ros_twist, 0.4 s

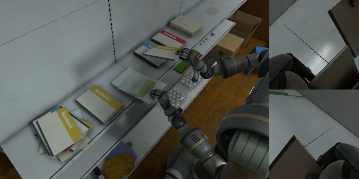R 509 -210 156, 98 20 -4, -1 25 97, 0, tips 15 36 103, 17 48 106, 3 43 105, -11 38 102, -23 40 92. L 485 13 53, 98 -5 -22, -20 19 -96, 0, tips 13 -32 103, 17 -44 106, 1 -42 104, -10 -40 102, -23 -41 92. Camera 169 521 807, 42 -47 -78, -75 -67 0

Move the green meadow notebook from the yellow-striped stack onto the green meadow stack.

right_twist: {linear: {x: 0.000, y: 0.001, z: 0.000}, angular: {x: 0.00, y: 0.00, z: 0.00}}
right_gripper: {position: 0.000}
right_thumb: {thumb_x: 0.000, thumb_y: 0.000, thumb_z: 0.000}
right_index: {index_x: -0.001, index_y: -0.003, index_z: 0.000}
right_middle: {middle_x: 0.000, middle_y: 0.000, middle_z: 0.000}
right_ring: {ring_x: 0.002, ring_y: -0.003, ring_z: -0.002}
right_little: {little_x: 0.000, little_y: 0.000, little_z: 0.000}
left_twist: {linear: {x: -0.002, y: 0.002, z: -0.050}, angular: {x: -0.06, y: 0.28, z: 0.02}}
left_gripper: {position: 0.000}
left_thumb: {thumb_x: -0.002, thumb_y: 0.088, thumb_z: 0.058}
left_index: {index_x: 0.005, index_y: -0.071, index_z: 0.048}
left_middle: {middle_x: -0.008, middle_y: -0.022, middle_z: 0.014}
left_ring: {ring_x: -0.002, ring_y: -0.012, ring_z: 0.008}
left_little: {little_x: 0.000, little_y: 0.000, little_z: 0.000}
